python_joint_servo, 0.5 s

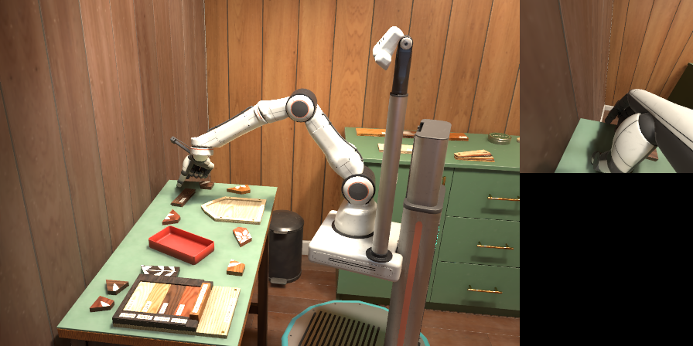R joints -11 32 90 -72 56 125, 799 0 30, 49 6 -87, 13 -99 0, 44, tips 21 21 177, 22 111 178, 8 62 106, -14 57 94, -31 55 85. Torso joints 412. Base. Camera -224 1597 874, 36 -85 -40, -92 -39 1
arm.servo_j([-0.193, 0.553, 1.575, -1.260, 0.980, 2.184])
arm.gripper.move(0.044)
arm.move_thumb(0.021, 0.021, 0.177)
arm.move_index(0.022, 0.111, 0.178)
arm.move_middle(0.008, 0.062, 0.106)
arm.move_ring(-0.014, 0.057, 0.094)
arm.move_little(-0.031, 0.055, 0.085)
torso.move(0.412)
base.move(0.000, 0.000, 0.000)

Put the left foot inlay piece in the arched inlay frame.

arm.servo_j([-0.191, 0.478, 1.581, -1.202, 1.042, 2.033])
arm.move_index(0.021, 0.112, 0.178)
arm.move_middle(0.009, 0.062, 0.106)
arm.move_little(-0.030, 0.055, 0.085)
